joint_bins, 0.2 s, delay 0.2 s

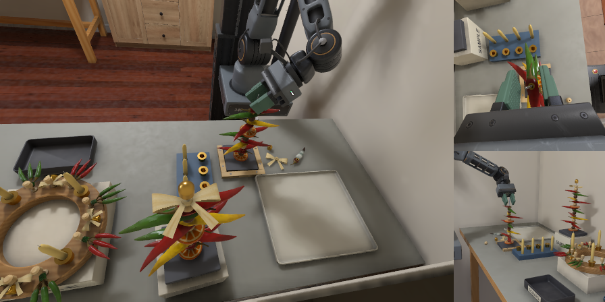R joints -6 4 113 -48 71 -69, 444 -93 1058, 7 -70 -71, -100 -9 -1, 32. Torso joints 440. Base. Camera 854 -262 1392, -59 18 -78, 13 98 13

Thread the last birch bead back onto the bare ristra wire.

110 117 143 134 140 144 87 128 128 128 128
